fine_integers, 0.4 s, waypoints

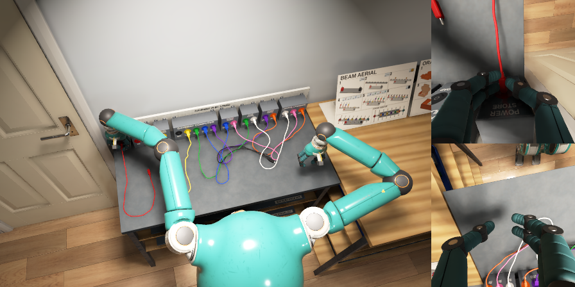R 382 -327 144, -1 1 -100, 0 100 1, 27, tips 0 -22 145, 12 22 147, -12 22 147. L 585 502 71, 1 0 -100, 3 100 0, 7, tips 0 12 144, 12 -11 146, -12 -12 146. Base. Camera -244 175 1384, 52 -7 -85, -11 -99 2
38189,-32654,14356,11,-31340,-228,2689,0,-2239,14531,1152,2159,14662,-1151,2162,14659,58457,50221,7098,540,31347,38,656,0,1186,14382,1152,-1112,14568,-1151,-1248,14645,0,0,0

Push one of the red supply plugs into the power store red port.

38169,-32649,14367,12,-31342,-230,2724,0,-2286,14490,1151,2109,14655,-1151,2213,14654,58415,50301,6921,-544,30959,-325,1941,0,1883,14551,1151,-1797,14653,-1152,-1750,14639,0,0,0
